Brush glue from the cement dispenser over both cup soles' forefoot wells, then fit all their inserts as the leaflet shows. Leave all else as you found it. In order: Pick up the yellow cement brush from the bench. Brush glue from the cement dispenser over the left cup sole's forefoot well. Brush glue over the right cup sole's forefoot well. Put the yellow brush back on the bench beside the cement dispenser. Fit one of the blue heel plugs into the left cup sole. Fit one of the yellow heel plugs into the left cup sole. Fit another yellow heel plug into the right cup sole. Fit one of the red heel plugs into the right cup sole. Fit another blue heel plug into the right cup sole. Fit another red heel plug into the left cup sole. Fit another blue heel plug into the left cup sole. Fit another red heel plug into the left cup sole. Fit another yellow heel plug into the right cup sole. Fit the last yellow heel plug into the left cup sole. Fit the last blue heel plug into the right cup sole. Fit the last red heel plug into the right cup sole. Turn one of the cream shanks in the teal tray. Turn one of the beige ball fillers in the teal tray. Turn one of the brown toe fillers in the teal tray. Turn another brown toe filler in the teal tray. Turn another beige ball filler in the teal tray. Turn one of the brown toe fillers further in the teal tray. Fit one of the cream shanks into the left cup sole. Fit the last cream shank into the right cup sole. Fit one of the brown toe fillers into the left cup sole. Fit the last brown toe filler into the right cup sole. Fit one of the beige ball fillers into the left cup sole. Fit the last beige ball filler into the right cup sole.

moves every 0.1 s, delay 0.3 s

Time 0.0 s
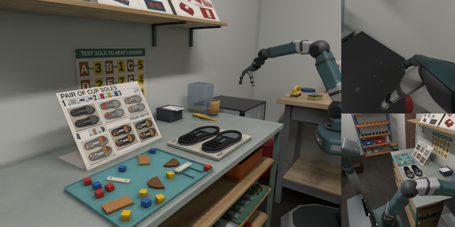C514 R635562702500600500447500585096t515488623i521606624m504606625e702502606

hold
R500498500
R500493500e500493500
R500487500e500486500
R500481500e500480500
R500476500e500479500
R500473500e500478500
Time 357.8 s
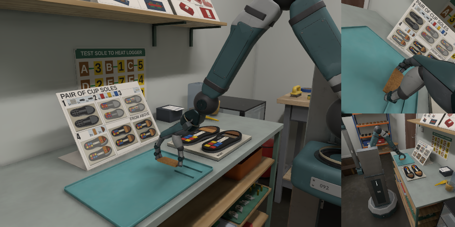C514 R502591451494599492420500560075t515502625i524592625m506592625e571466414

B426500497
B427500497
B428500497
B430501497
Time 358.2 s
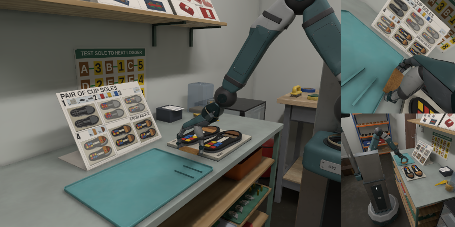C514 R522591476494599492421500561075t515502625i524592625m506592625e590466438

B434501497
B438500498
B443500500
B448500499
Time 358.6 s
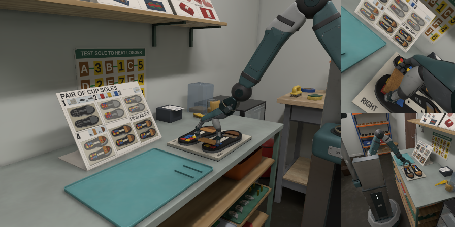C514 R542591500493599492422500562075t515502625i524592625m506592625e610466462

B455500498
B462500498
B470500498
B477500499
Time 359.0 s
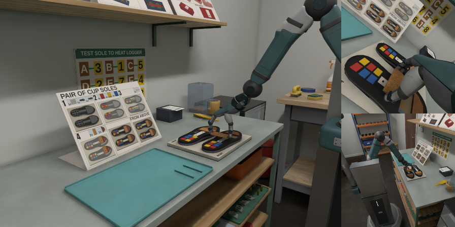C514 R558591520493599492422500562075t515502625i524592625m506592625e629466484

B485500500
hold
hold
hold
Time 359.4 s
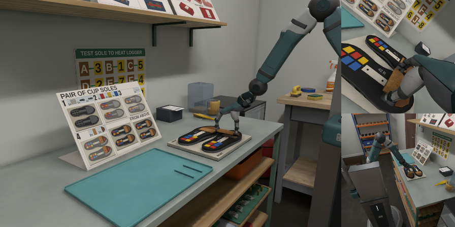C514 R565591527493599492422500562075t515502625i524592625m506592625e635466491

B500500500
hold
hold
hold
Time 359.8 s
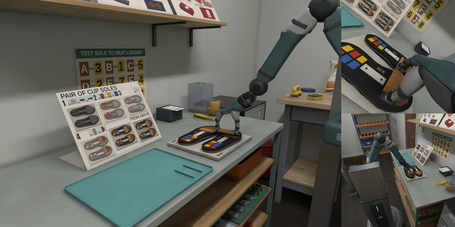C514 R565591528493599492422500562075t515502625i524592625m506592625e636466492

hold
R504502498501500501500
R507504496501500502500
R506505497
